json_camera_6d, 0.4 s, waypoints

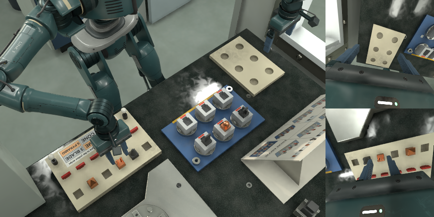R -139 149 1078, 14 66 74, -79 52 -32, 40. L 405 -241 1205, 3 53 85, -76 56 -33, 110. Base. Camera 1085, -2 -53 -85
{"right": {"position": [-0.139, 0.149, 1.078], "rotation": [0.598, 0.536, -0.596, -0.790, 0.522, -0.322], "gripper": 0.040}, "left": {"position": [0.405, -0.241, 1.205], "rotation": [0.651, 0.635, -0.415, -0.759, 0.563, -0.328], "gripper": 0.110}, "base": [0.000, 0.000, 0.000]}

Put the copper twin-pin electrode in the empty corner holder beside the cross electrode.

{"right": {"position": [-0.140, 0.175, 1.124], "rotation": [0.598, 0.536, -0.596, -0.789, 0.523, -0.322], "gripper": 0.040}, "left": {"position": [0.405, -0.241, 1.205], "rotation": [0.650, 0.636, -0.415, -0.759, 0.563, -0.327], "gripper": 0.110}, "base": [0.000, 0.000, 0.000]}
